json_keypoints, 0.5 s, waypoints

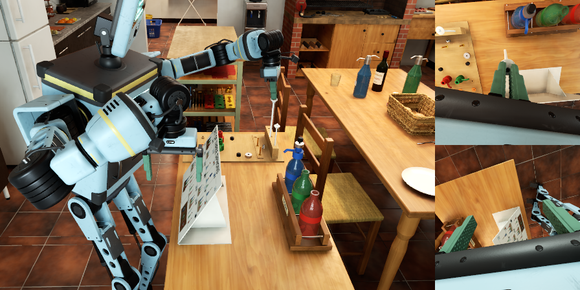R 421 -298 444, 0 -1 -100, -94 -34 0, 110. L 513 344 428, 16 2 -99, 11 -99 0, 8. Base. Camera 771 -914 941, -31 81 -50, 93 37 2
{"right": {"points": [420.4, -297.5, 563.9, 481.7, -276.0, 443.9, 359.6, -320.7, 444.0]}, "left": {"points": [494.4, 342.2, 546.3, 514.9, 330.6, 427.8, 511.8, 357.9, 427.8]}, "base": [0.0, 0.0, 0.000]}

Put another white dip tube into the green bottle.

{"right": {"points": [420.7, -297.4, 563.9, 481.9, -275.8, 443.9, 359.8, -320.5, 444.0]}, "left": {"points": [494.4, 342.6, 546.3, 514.4, 334.7, 427.8, 512.2, 354.6, 427.8]}, "base": [13.5, -29.3, 0.000]}
